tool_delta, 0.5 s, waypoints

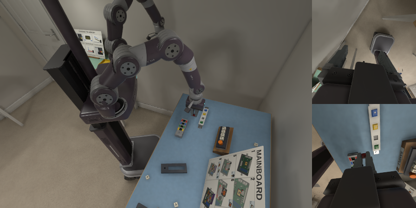R 134 728 545, 1 100 1, 90 -1 -44, 13. L -33 598 1072, 0 100 0, 5 0 -100, 94. Base. Camera 805, -10 74 66, 99 13 0

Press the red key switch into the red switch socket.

R466449517500500501487 L500500500500500500500 B500500500
